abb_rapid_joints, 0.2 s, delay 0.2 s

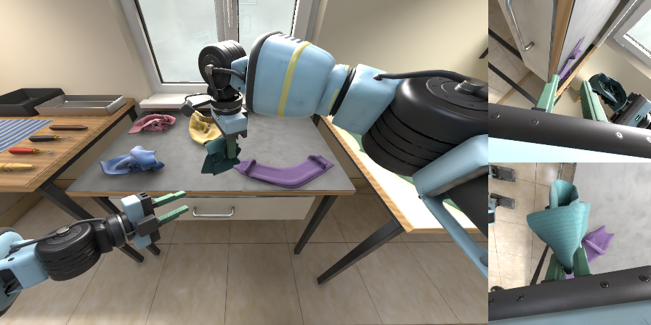R joints 138 -1 -91 60 -79 94 -55, 588 38 327, 0 0 -100, 90 44 0, 11. L joints 92 74 -84 135 -8 -18 8, 488 167 234, 67 -68 -30, 46 6 89, 34. Torso joints 256. Base. Head 0 43. Camera 242 0 609, 73 0 -68, 0 -100 0
T_ROB_R: MoveAbsJ [137.8,-1.0,-91.4,59.9,-79.1,94.3,-54.7], vmax, fine, tool0;
T_ROB_R: g_MoveTo 11.1;
T_ROB_L: MoveAbsJ [91.6,73.6,-84.0,134.9,-7.8,-18.4,7.8], vmax, fine, tool0;
T_ROB_L: g_MoveTo 33.9;
Set_torso [256.3];
Set_base [0.0,0.0,0.0];
Set_head [-0.1,43.0];

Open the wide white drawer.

T_ROB_R: MoveAbsJ [137.7,-1.0,-91.5,59.8,-79.0,94.4,-54.9], vmax, fine, tool0;
T_ROB_R: g_MoveTo 5.5;
T_ROB_L: MoveAbsJ [84.2,68.7,-85.4,133.0,-23.2,-26.9,10.7], vmax, fine, tool0;
T_ROB_L: g_MoveTo 38.5;
Set_base [0.1,0.0,0.0];
